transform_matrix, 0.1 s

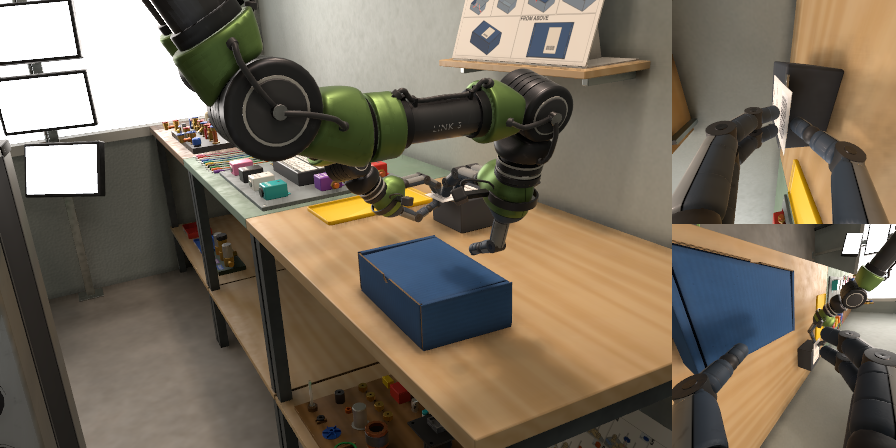R 568 -33 976, -11 81 -57, -8 57 82, 80, tips 0 -49 146, 12 48 146, -12 48 147. L 710 374 878, 97 11 -21, -20 -2 -98, 12, tips 0 16 145, 12 -13 147, -12 -13 147. Base. Camera 130 -853 1301, 26 91 -33, 95 -30 -9
right matrix: -0.991 -0.075 -0.108 0.568 -0.132 0.570 0.811 -0.033 0.001 0.818 -0.575 0.976; gripper: 0.080; thumb: 0.000 -0.049 0.146; index: 0.012 0.048 0.146; middle: -0.012 0.048 0.147
left matrix: 0.109 -0.204 0.973 0.710 -0.994 -0.024 0.106 0.374 0.002 -0.979 -0.205 0.878; gripper: 0.012; thumb: 0.000 0.016 0.145; index: 0.012 -0.013 0.147; middle: -0.012 -0.013 0.147
base: 0.000 0.000 0.000

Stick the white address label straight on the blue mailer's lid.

right matrix: -0.991 -0.076 -0.108 0.568 -0.132 0.570 0.811 -0.033 0.000 0.818 -0.575 0.976; middle: -0.012 0.048 0.146
left matrix: 0.109 -0.204 0.973 0.710 -0.994 -0.024 0.106 0.374 0.001 -0.979 -0.206 0.878; gripper: 0.004; thumb: 0.000 0.013 0.145; index: 0.012 -0.008 0.147; middle: -0.012 -0.008 0.147
